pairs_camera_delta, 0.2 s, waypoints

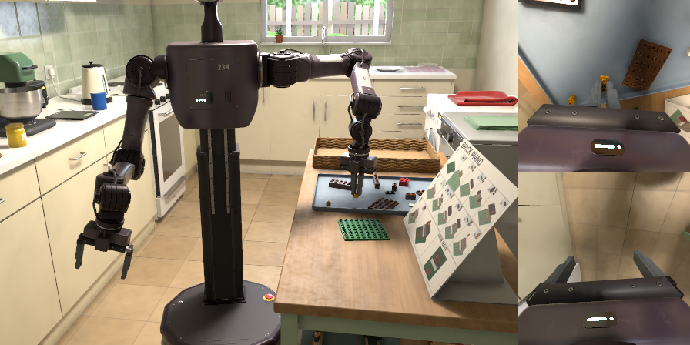R -414 252 1250, -25 92 31, 97 24 7, 110. L 321 62 1557, 1 95 32, 87 15 -47, 8. Base. Camera 623, -2 -95 -33

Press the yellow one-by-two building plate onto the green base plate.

R: position x=+0 y=+0 z=+0 rotation rx=+0.0 ry=+0.0 rz=-0.1 | L: position x=+1 y=-1 z=-27 rotation rx=+0.0 ry=-4.0 rz=-1.4 grip=-8 | base forward=+0 left=+0 turn_left=+0.0
